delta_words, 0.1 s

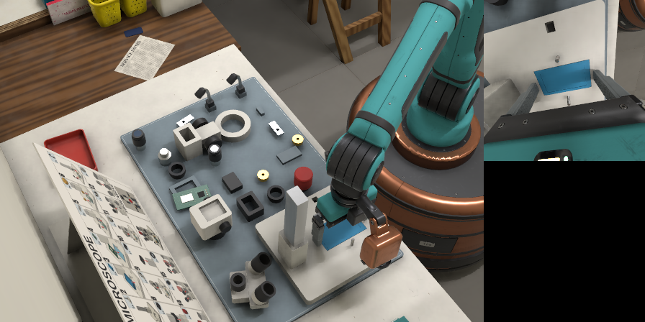R 182 1141 673, -1 100 0, 86 0 51, 106. Camera 1183, -1 80 59, 100 2 0

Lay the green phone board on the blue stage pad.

R left 2 up 23 tipaway 0
